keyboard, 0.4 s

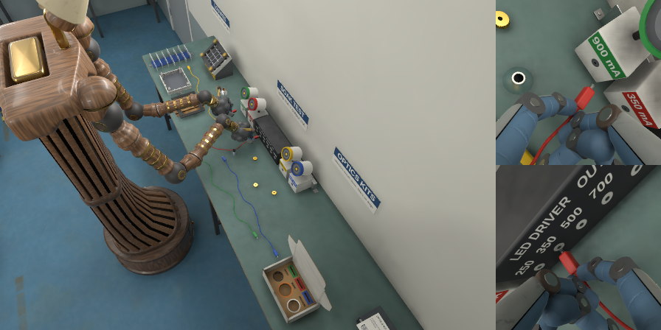R -2 1639 1418, 56 79 25, -72 61 -32, 0, tips 0 19 149, 11 0 175, 0 -24 110, -10 0 174. L -132 1603 1605, 47 80 37, 63 -60 49, 0, tips 0 -19 149, 13 -3 176, 0 24 110, -8 -5 174. Base. Camera 1688, -1 80 59, 100 2 0

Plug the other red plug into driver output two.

R> d9 w4
